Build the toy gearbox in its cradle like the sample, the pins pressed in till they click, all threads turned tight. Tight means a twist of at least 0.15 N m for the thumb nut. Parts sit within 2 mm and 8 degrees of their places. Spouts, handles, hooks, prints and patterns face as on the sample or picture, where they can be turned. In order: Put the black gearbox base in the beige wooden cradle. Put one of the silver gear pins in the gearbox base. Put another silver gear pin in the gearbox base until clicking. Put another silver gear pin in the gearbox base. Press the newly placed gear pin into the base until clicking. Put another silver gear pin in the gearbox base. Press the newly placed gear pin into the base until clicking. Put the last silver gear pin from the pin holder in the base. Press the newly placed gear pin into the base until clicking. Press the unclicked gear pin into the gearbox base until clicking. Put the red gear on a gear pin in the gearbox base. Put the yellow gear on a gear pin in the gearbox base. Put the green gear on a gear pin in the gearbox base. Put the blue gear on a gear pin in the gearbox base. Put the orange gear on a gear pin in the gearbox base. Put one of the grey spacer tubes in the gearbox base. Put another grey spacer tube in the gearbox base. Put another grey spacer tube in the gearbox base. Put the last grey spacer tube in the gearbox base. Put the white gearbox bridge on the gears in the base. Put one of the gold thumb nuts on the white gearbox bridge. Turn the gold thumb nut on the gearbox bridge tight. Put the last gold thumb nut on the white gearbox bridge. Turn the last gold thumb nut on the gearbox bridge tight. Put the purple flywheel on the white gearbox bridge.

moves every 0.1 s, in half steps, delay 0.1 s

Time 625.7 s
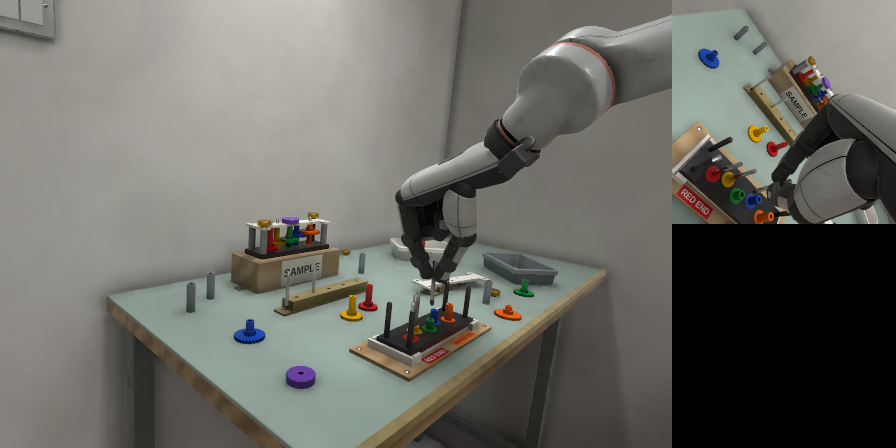C509 R540538390513595528421493561000t521555676i524576678m509564589r486561580l469559572e639457290

R503516499
hold
hold
hold
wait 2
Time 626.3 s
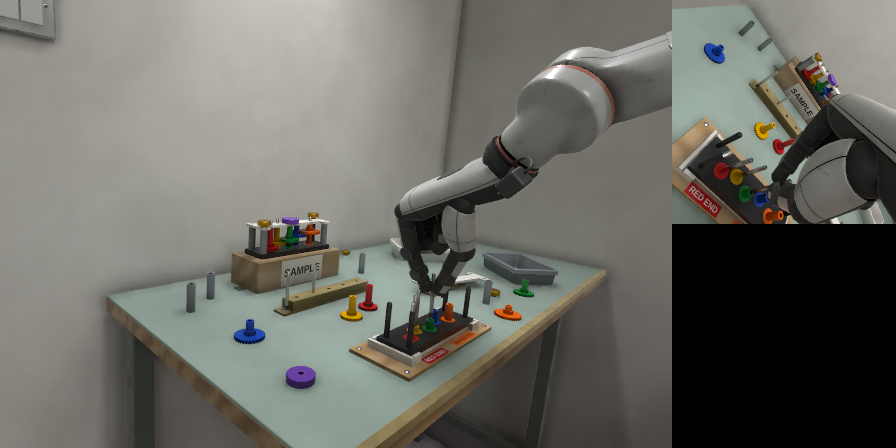C509 R540541389512595528421492561000t521555676i524576678m509564589r486561580l469559572e639456291

R502500501
R502504501
R501506503
R502508505t503511496
R503506504
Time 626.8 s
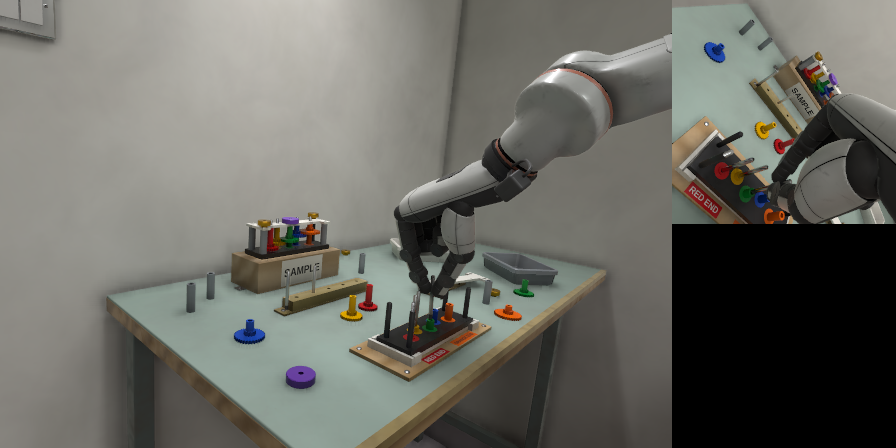C509 R540542390512595528421492561000t521555676i524576678m509564589r486561580l469559572e638456291

R503508499
R501508498
R501510498
R503512499
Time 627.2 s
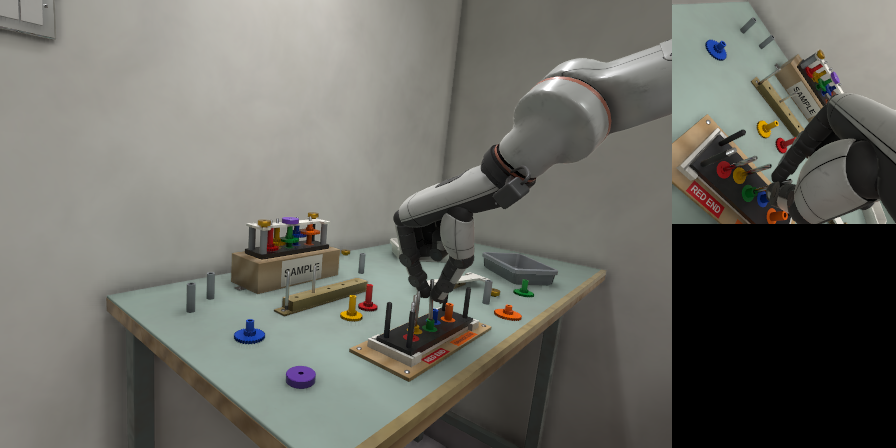C509 R540544390512595528421492561000t522555676i524576678m509564589r486561580l469559572e638456291

R503510499
R502498501
hold
hold
